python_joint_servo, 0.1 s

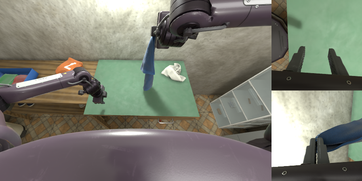R joints 126 34 -108 121 -73 -35 86, 574 -101 522, 88 -1 -47, -47 1 -88, 2. L joints 64 55 -92 107 -65 -27 46, 425 226 132, 14 0 -99, 99 -1 14, 46. Torso joints 845. Base. Head 0 60. Camera 123 1 779, 50 0 -87, 0 -100 0
right.servo_j([2.205, 0.593, -1.879, 2.114, -1.279, -0.609, 1.502])
right.gripper.move(0.002)
left.servo_j([1.113, 0.964, -1.600, 1.869, -1.143, -0.470, 0.798])
left.gripper.move(0.046)
torso.move(0.845)
base.move(0.000, 0.000, 0.000)
head.move(-0.001, 1.048)

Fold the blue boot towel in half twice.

right.servo_j([2.206, 0.592, -1.879, 2.115, -1.279, -0.610, 1.501])
right.gripper.move(0.000)
head.move(0.000, 1.047)
